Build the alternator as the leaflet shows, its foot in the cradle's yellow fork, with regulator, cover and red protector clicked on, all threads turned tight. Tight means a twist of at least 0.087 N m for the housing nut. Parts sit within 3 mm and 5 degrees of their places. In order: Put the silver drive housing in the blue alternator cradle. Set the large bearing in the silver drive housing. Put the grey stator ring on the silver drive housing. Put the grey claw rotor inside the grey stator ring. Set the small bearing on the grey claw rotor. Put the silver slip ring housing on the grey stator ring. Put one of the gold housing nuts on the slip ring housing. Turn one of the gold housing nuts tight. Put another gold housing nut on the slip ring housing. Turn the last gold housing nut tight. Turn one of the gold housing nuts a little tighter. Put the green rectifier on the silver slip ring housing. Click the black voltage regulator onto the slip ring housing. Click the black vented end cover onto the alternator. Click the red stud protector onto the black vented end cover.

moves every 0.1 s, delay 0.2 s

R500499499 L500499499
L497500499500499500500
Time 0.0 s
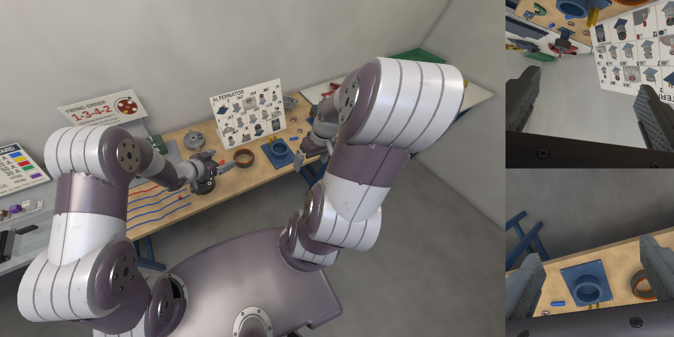C557 R549638342500600499406500465094e537536291 L470649360552550570418506557094e441558290 E480556

L488501502499495500500
L471503505497488500500
L452505507494479500500
R499499498 L433509504491471500500
L416512497488463499500
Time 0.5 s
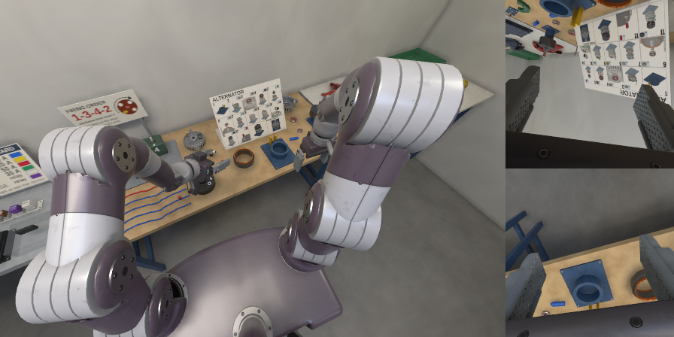C557 R549638342500600499406500465094e537536291 L458650362540553575409509542094e439557290 E480556

L403515484485456496500
Re500501500 L396518467483450493500e478492490
L397520447482444489500e477492487
L408521428481440485500e478493483
L426521413482438480500e479491480
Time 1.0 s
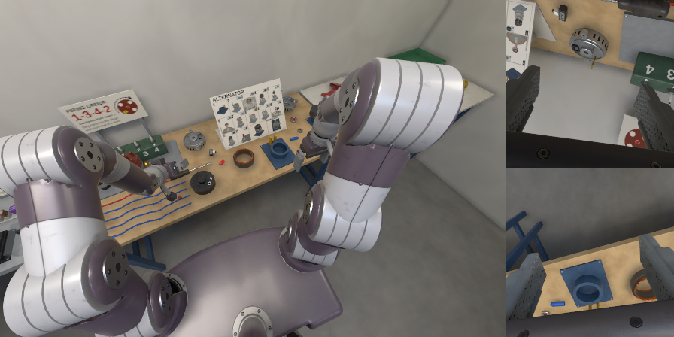C557 R549638342500600499406500465094e537536291 L414658353491570571407519469094e430555286 E480556

L450519407485437475500
L474515411489437471500
L494510423495439468500
Re500501500 L509505439501441467500e484493475
Re500501499 L516499458506443468500e483492480
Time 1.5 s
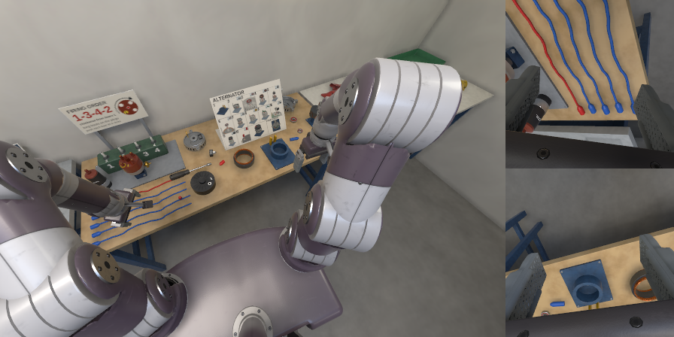C557 R550638342500600499406500465094e537536291 L386668309477594524500525403094e419551275 E480556

Re500502499 L515493477510447471500e486493481
L509488492513452475500e492496480
Re500502499 L502484502515458479500e494495482
L495482506515464483500e496497484
L489482506514470488500e498497486
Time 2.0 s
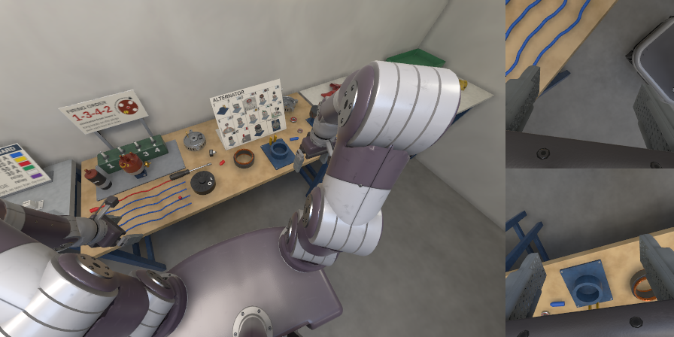C557 R550638342500600499406500465094e537536291 L391665295505594534588512454094e413548262 E480556

L488484505512477492500e499498489
L490488503509485495500e499499493
Re500501500 L494493502505492498500e498499496
hold
hold
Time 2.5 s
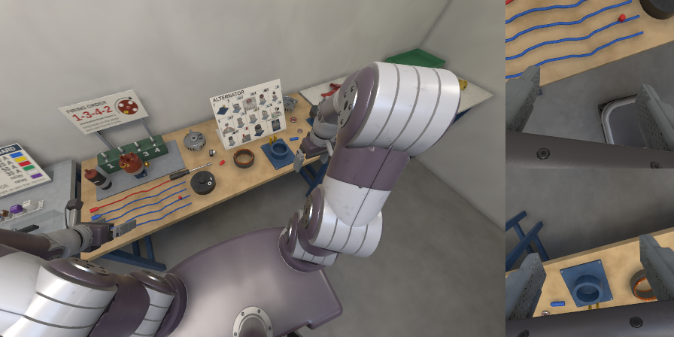C557 R549638342500600499406500465094e537537291 L386657297501583556600500499094e411546255 E480556

L501500499500500500500
hold
hold
B500496502
B500490505
B500484509
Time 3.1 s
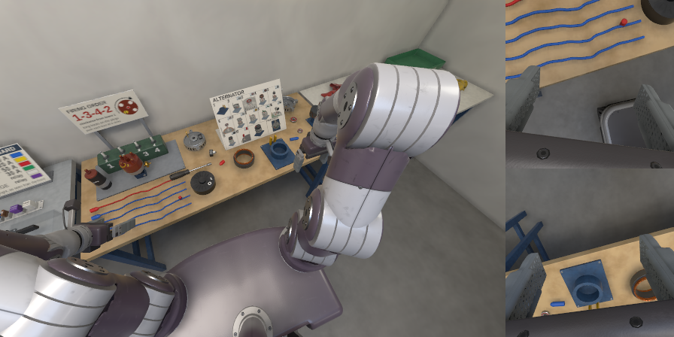C557 R550638342500600499406500465094e537537291 L386657297500583556600500499094e412546255 E480556

B501478512
B501471515
B501465518
B501460522
B501455525
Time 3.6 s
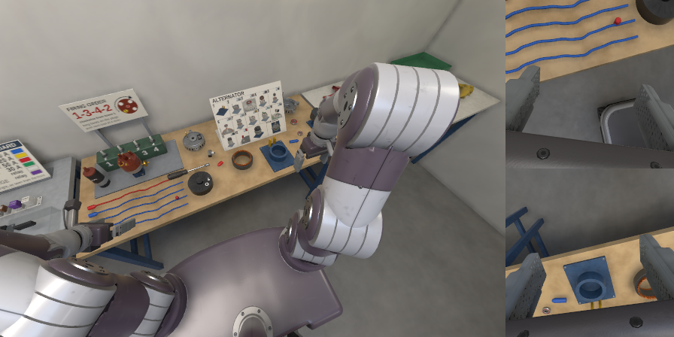C557 R550638343500600499406500465094e538537291 L386657298500583556600500499094e412546256 E480556

B502449527
B502445529
B502441532
B502437534
B503433535
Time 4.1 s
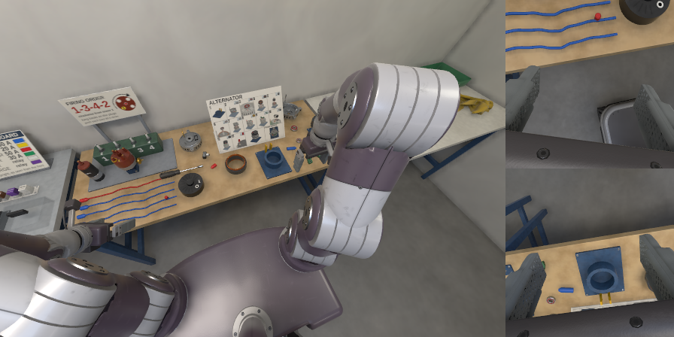C557 R550638343500600499406500465094e537537291 L386657298500583556600500499094e412546256 E480556

B503431536
B503429538
B504428539
B504427540
B503426540
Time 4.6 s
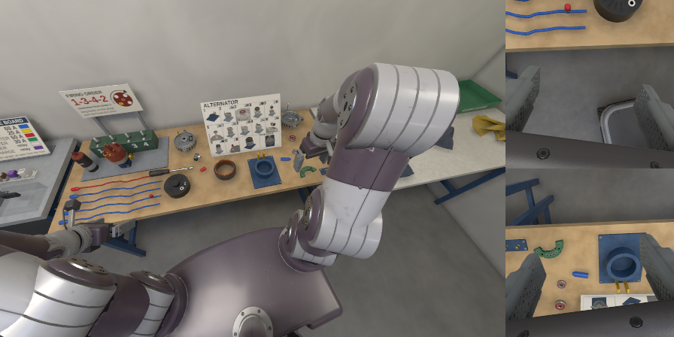C557 R549638342500600499406500465094e540537293 L386657298500583556600500499094e415546256 E480556

B503426540
B504427539
B504428538
B503430538
B503432537
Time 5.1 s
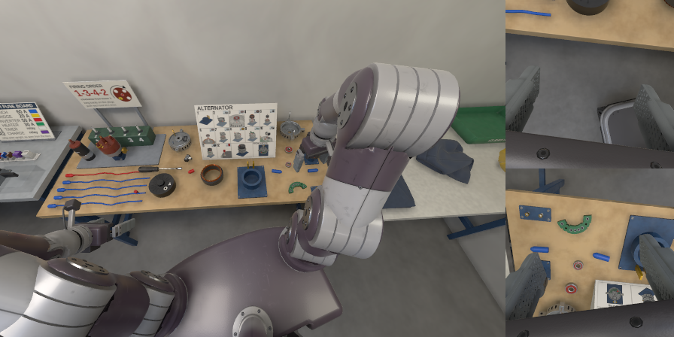C557 R549638343500600499406500465094e539537293 L386657298500583556600500499094e414546256 E480556

B503436535
B502439532
B502443530
B502447528
B502452526
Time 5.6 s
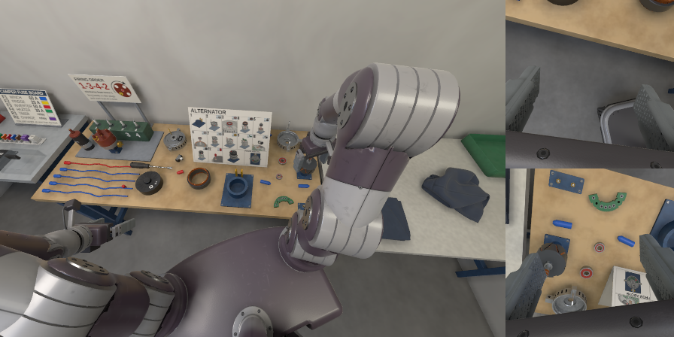C557 R549638342500600499406500465094e536537291 L386657297500583556600500499094e411546255 E480556

B501457523
B501462520
B501468517
B501474514
B500481511
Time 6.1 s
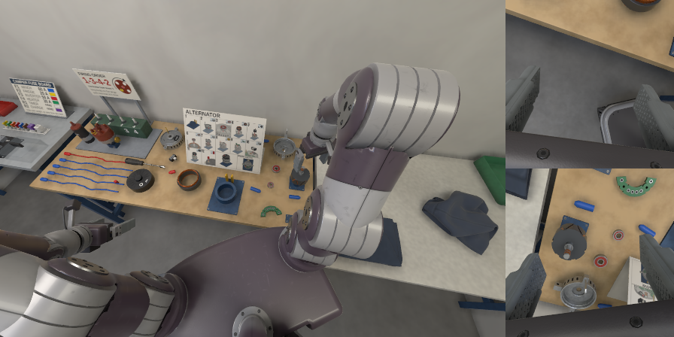C557 R549638342500600499406500465094e537537291 L386657297500583556600500499094e412546255 E480556

B500487507
B500493504
hold
hold
hold
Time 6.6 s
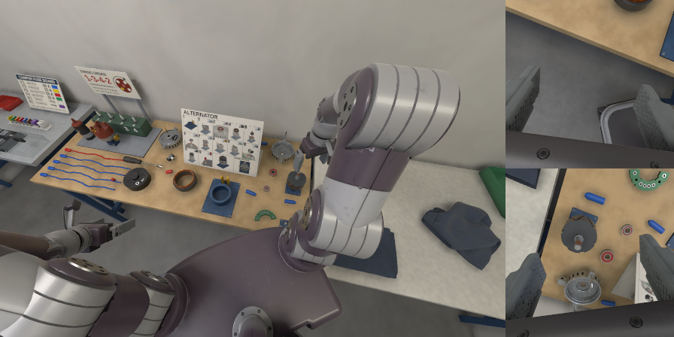C557 R549638342500600499406500465094e536537290 L385657297500583556600500499094e410546255 E480556

hold
hold
hold
E510501
E534503
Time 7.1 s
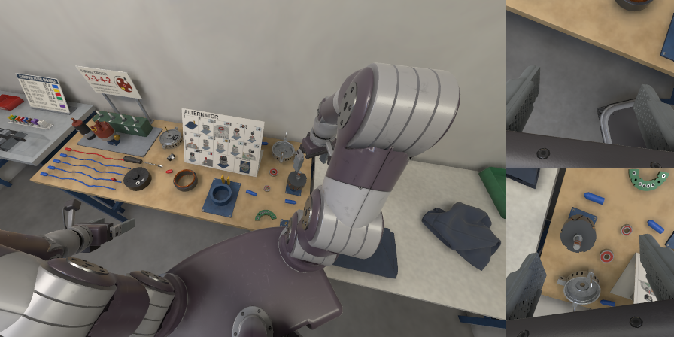C557 R549638342500600499406500465094e537537291 L386657297500583556600500499094e411546255 E480556

E562505
E577506
E568505
E543503
hold
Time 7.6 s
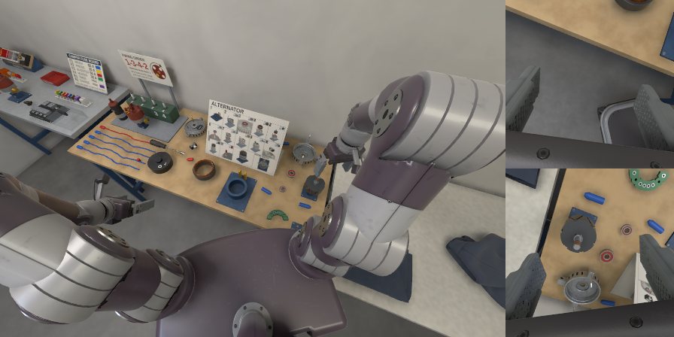C558 R571638330500600499401500485094e548536282 L401657319511583555598500479094e418545273 E491557

hold
hold
hold
hold
hold
R504506507500512500500
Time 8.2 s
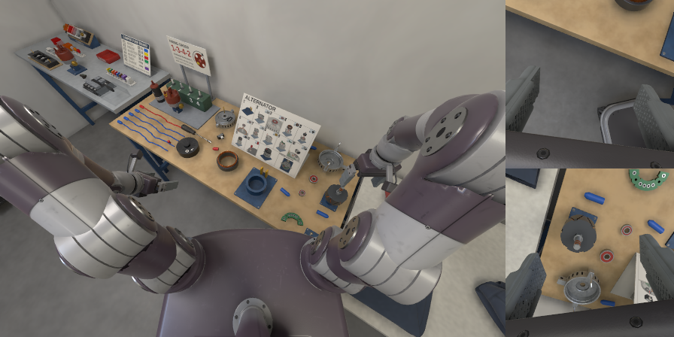C559 R585638319500600499400500500094e555536274 L416656333519583552594500465094e425545284 E500558

R508513515500524500490
R510517520500530500500
R510518522500533501480
R510519522499535501500
R510519521499535502487
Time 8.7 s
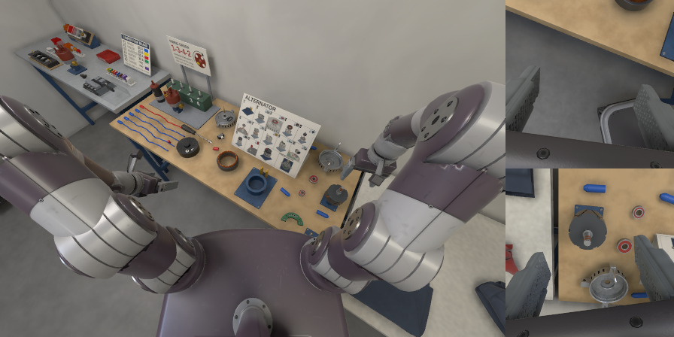C559 R588644326499600499408500540072e561540284 L416656333519583552594500465094e425545284 E500558

R509518521498534503500
R509517520497534504488
R509517520497534505500
R508517520498534506487
R507516520499534507500
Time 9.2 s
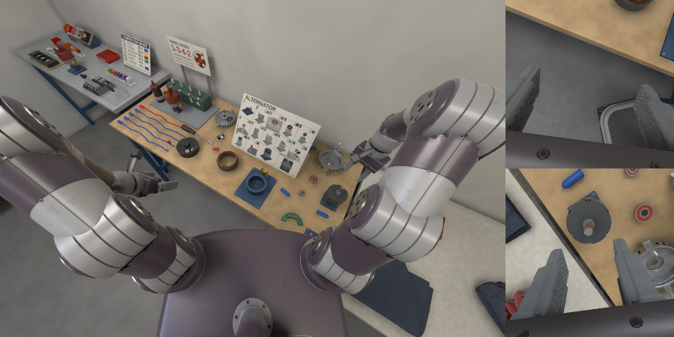C559 R593654338491600496451500587047e571549298 L416656333519583552594500465094e425545284 E500558

R508515520499534508500
R508515520500534508500
R507515520501534508500
R507515520503534509500
R508514521504534509497
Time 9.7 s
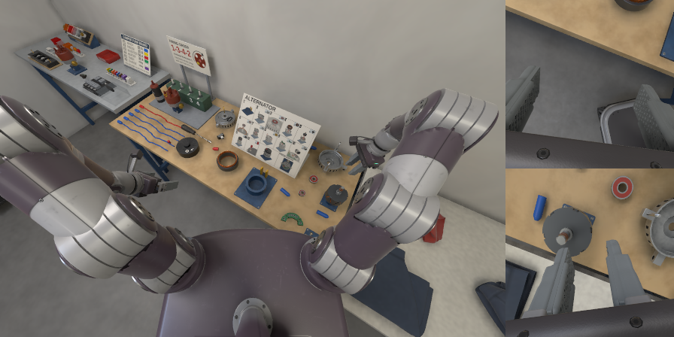C559 R597662348478598502506499600034e579558306 L416656333519583552594500465094e425545284 E500558

R509514522505534508500
R509515523506534508500
R511517525507534508500
R514519529507533508500
R517524534507530506500
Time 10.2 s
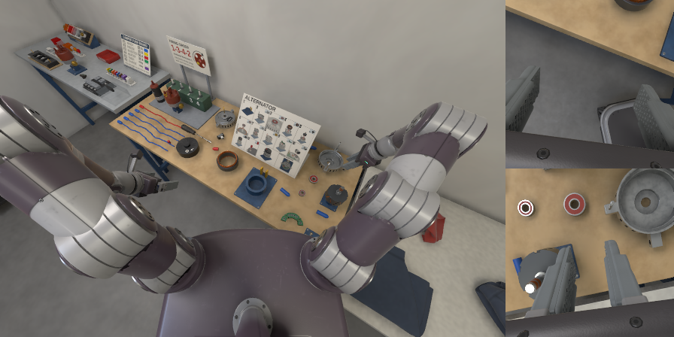C559 R602672362471591528568499573031e588569310 L416656333519583552594500465094e425545284 E500558

R519529539508526504500
R520531541507520503500
R520531541506516502500
R520531541506514501500
R519529539507514501500
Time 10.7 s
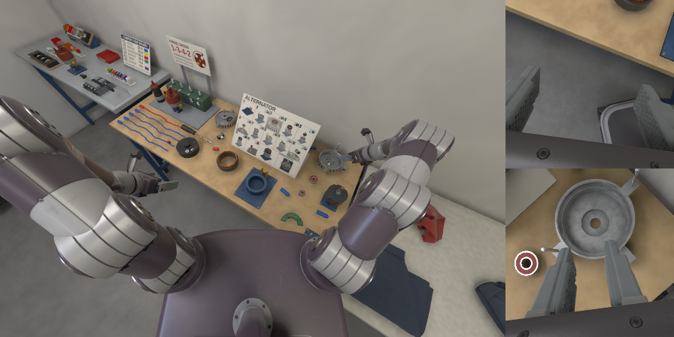C559 R611686380479586547592501540031e592583316 L415656333519583552594500465094e425545284 E500558

R516523531506512501500
R512516522504508500500
R507507512503504499500
R502501504
hold
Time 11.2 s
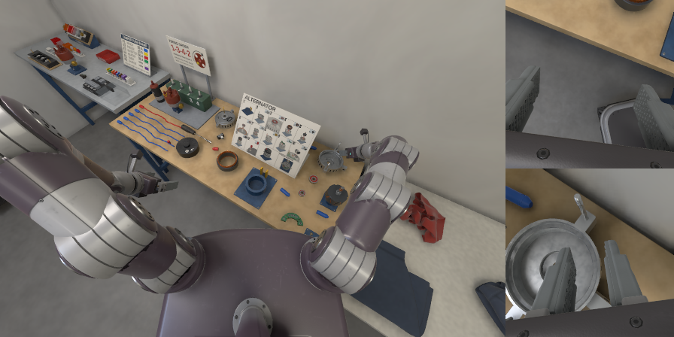C559 R619700396487582556598501521031e594606322 L415656332519583552594500465094e425545284 E500558

hold
hold
hold
R500498500
hold
R499498499
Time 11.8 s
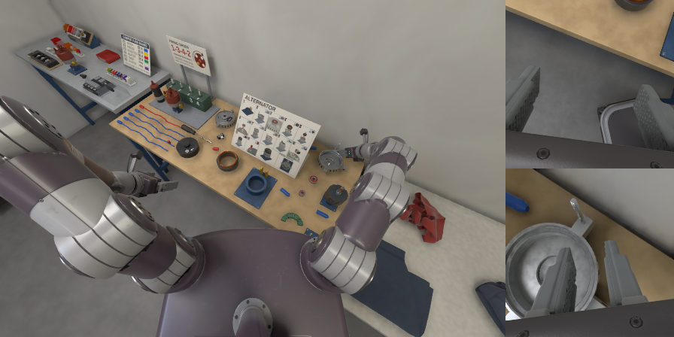C559 R619700397488581558598500521031e594607323 L415656333519583552594500465094e425545284 E500558

hold
hold
hold
R500508499
R499517498
R499521498
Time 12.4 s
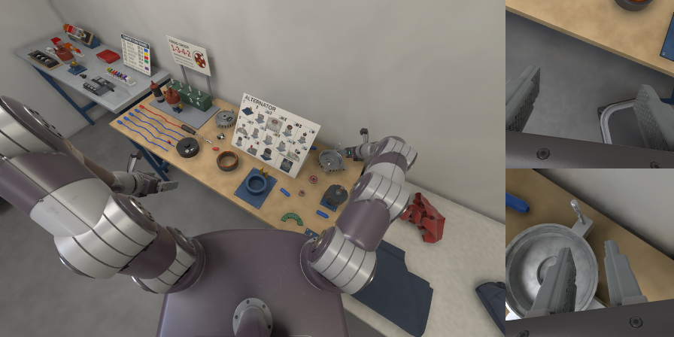C559 R619700397488581558598500521031e594607323 L415656333519583552594500465094e425545284 E500558

R499520499
R499519498
R499517498
R499510499
hold
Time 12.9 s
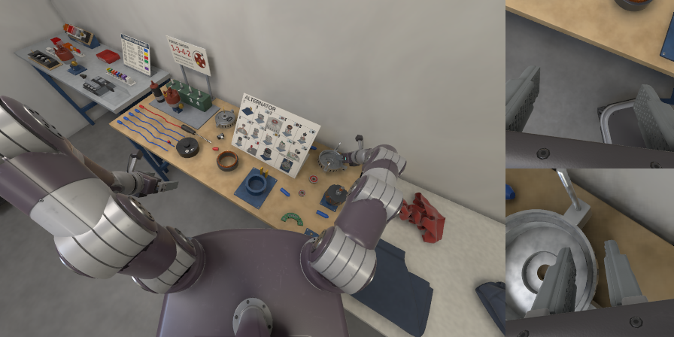C559 R619712397488581557598500521031e594619323 L415656332519583552594500465094e425545284 E500558

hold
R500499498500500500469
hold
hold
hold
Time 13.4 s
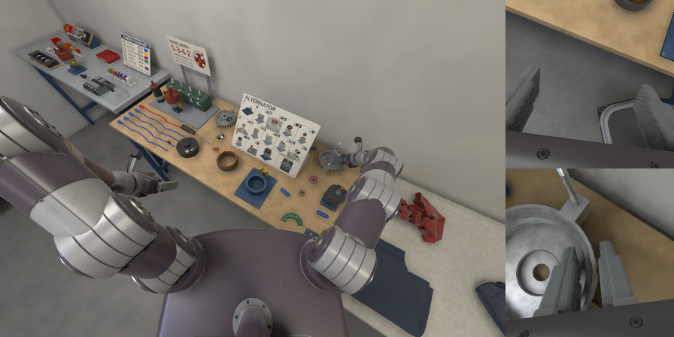C559 R619713397488581557598500521011e594620323 L415656332519583552594500465094e425545284 E500558

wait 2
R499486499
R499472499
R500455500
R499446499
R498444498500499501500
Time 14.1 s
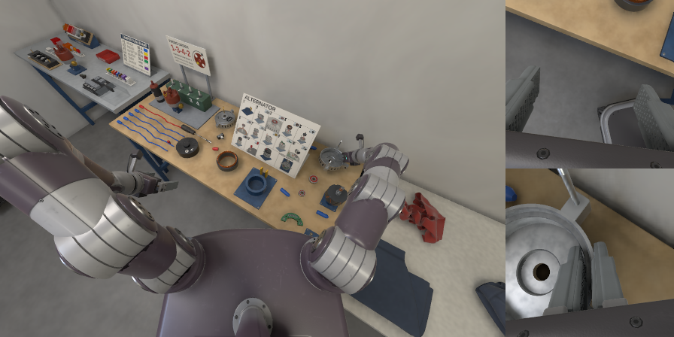C559 R619703396489581558598499520012e594610322 L415656332519583552594500465094e424545284 E500558

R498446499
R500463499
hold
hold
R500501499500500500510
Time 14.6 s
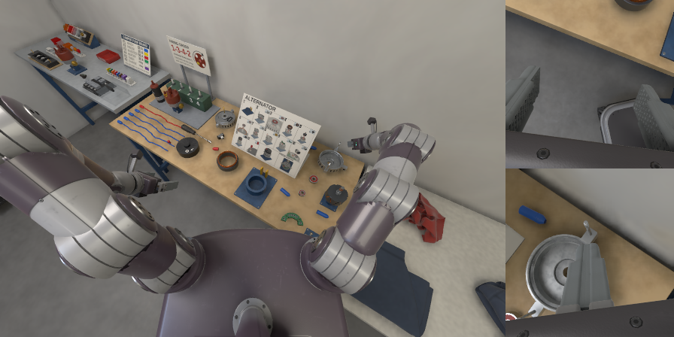C559 R619683397488581558598500521000e593592321 L416656333519583552594500465094e425545284 E500558

R500509499
R499519499500500500518
R499528500
R500533500500499500507
R500528499
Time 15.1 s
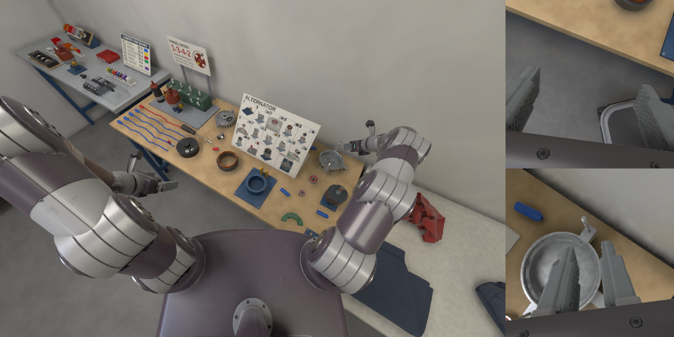C559 R619689397487581557598500521025e593596321 L416656333519583552594500465094e425545284 E500558

R500519499
R499509499
R499502499
hold
hold
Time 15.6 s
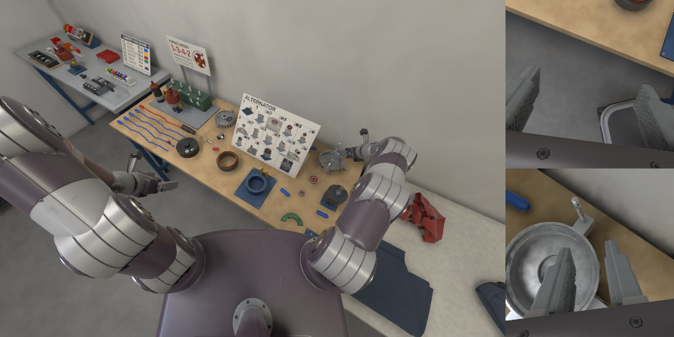C559 R619700397487581557598500522032e594607322 L415656332519583552594500465094e425545284 E500558

R500508499
R500516499
R500520499
R500520499
R499519499
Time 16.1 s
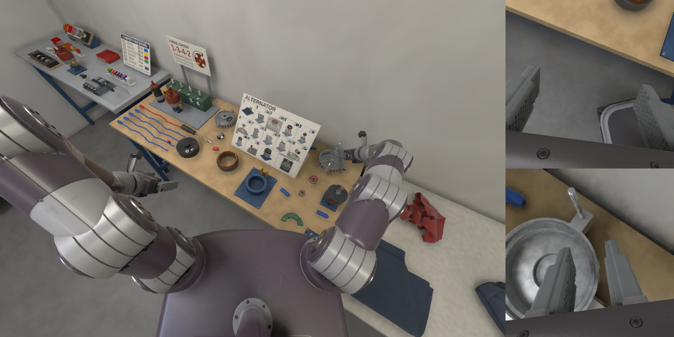C559 R619705397487581557598500522032e594611323 L415656333519583552594500465094e425545284 E500558

R500516499
R500509499
hold
hold
hold
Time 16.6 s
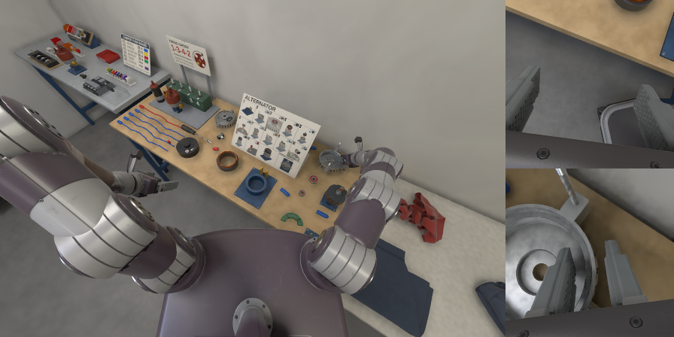C559 R619713397487581557598500522032e594620322 L415656332519583552594500465094e425545284 E500558

hold
R499499499500500500468
hold
hold
hold
hold
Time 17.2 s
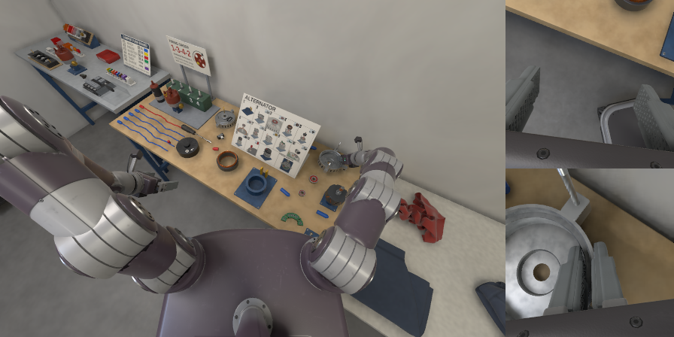C559 R619713397487581557598500522011e594620323 L415656333519583552594500465094e425545284 E500558

R500499499500500500500
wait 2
R500486499
R499472499
R499456500
R498447498500499501500
R499441499
R499441499
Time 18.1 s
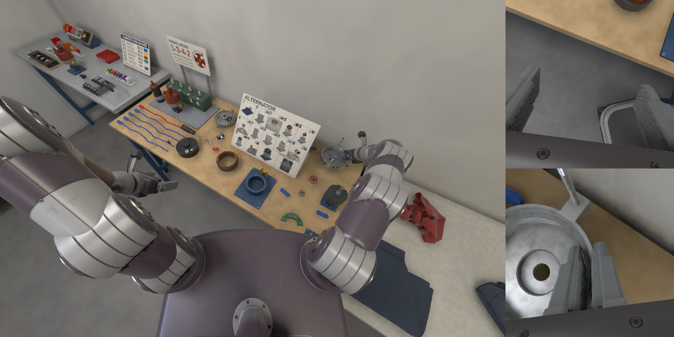C559 R619698396487581557597499523011e594605322 L415656332519583552594500465094e424545284 E500558

R499442499
R499441500
R499441500500499501500
R499441499
R499441499
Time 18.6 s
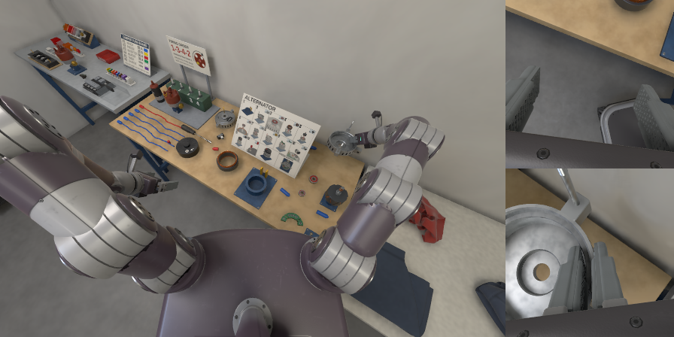C559 R619672396487581557597499523011e592586319 L415656332519583552594500465094e424545284 E500558

R497442499
R491443497501498500500
R484446494501497500500
R471455490500495501500
R458467486500493501500
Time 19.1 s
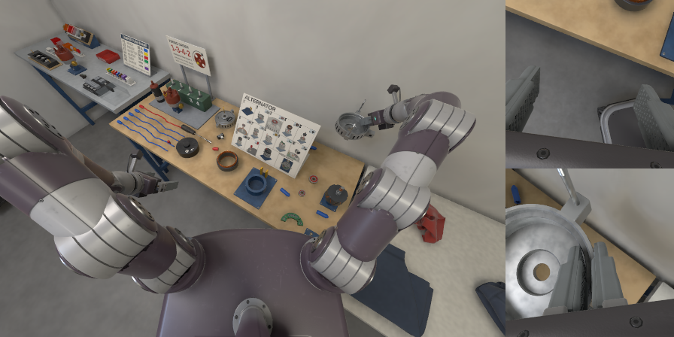C559 R616641395486581557597499526011e585566312 L415656332519583552594500465094e424545284 E500558

R450480483500493501500
R446490482500492501500
R445495482500491501500
R445497481499490501500
R446497481499490502500
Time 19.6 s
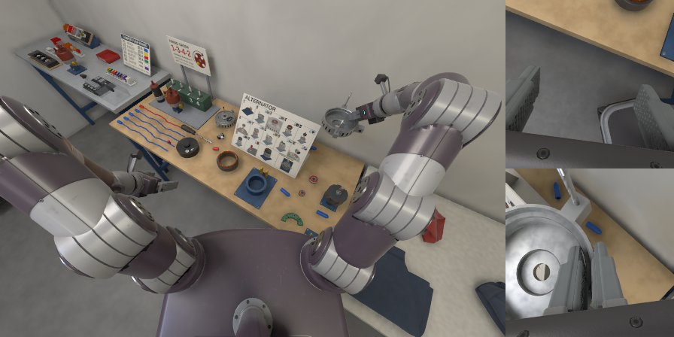C559 R594632389480581555593498537011e575553305 L416656332519583552594500465094e425545284 E500558

R446497481500489502500
R446497480500489501500
R445497480499488501500
R445497480499487502500
R445497480500485502500
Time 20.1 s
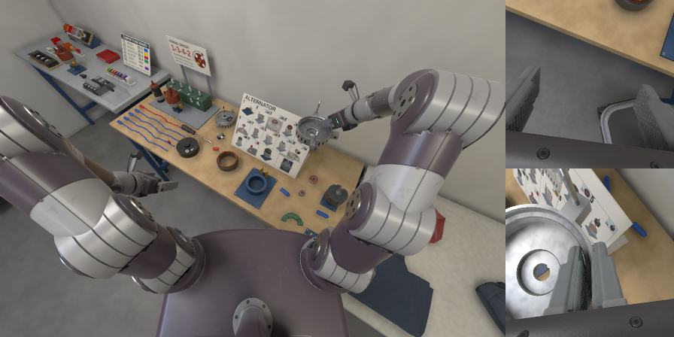C559 R562632378469581549583498556011e560545297 L416656333519583552594500465094e425545284 E500558

R446498480500484501500
R446497480499482501500
R448497480499481502500
R451498481500481502500
R455502482500481501500
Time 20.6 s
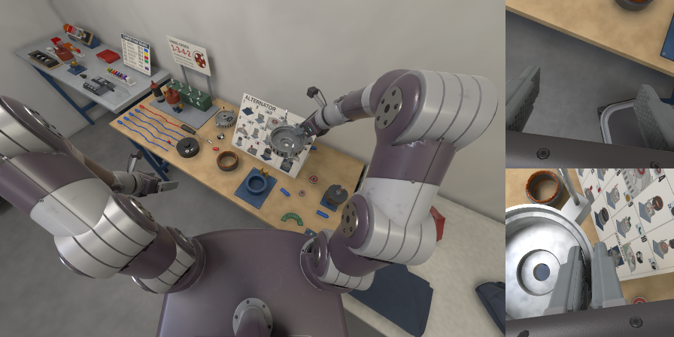C559 R534632369455581537563499578011e552542294 L416656333519583552594500465094e425545284 E500558

R459507483499481501500
R465515485499481501500
R472523487500481501500
R481535489500481501500
R488544492499482501500
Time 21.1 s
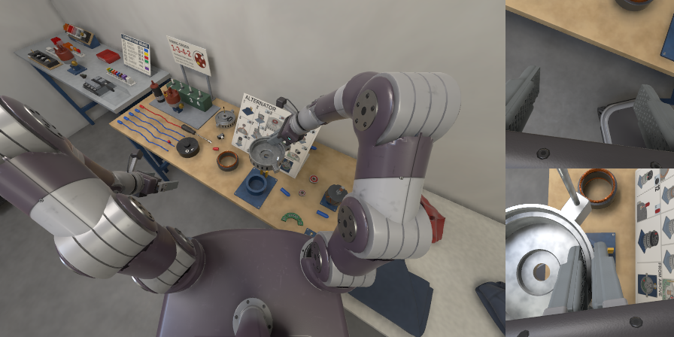C559 R514639361446582520533499595011e546545299 L416656333519583552594500465094e425545284 E500558

R495550494499483501500
R499552496499485501500
R501553496499485501500
R501552495499485501500
R501552496500486500500
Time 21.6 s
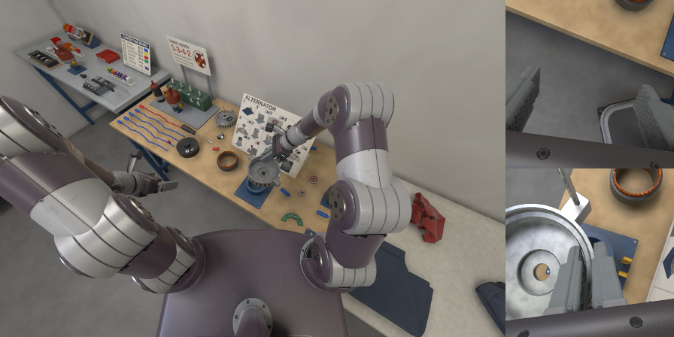C559 R510666359441581501502500600011e545563318 L416656332519583552594500465094e425545284 E500558

R501550496500486500500
R501541497500489500500
R502529497499492500500
R501515497499496500500
hold
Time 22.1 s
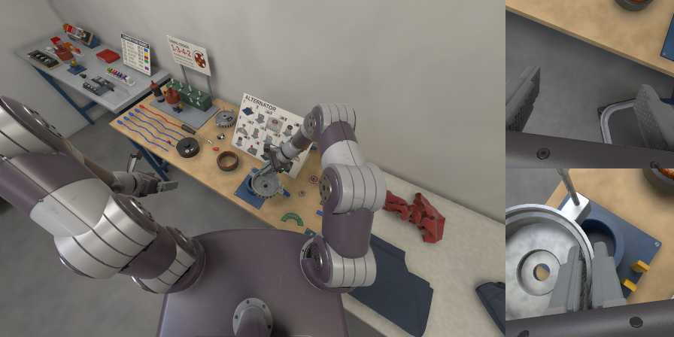C559 R510690358442581488479500598011e545584329 L416656332519583552594500465094e425545284 E500558

hold
hold
R493498507
R485498516
R479498522
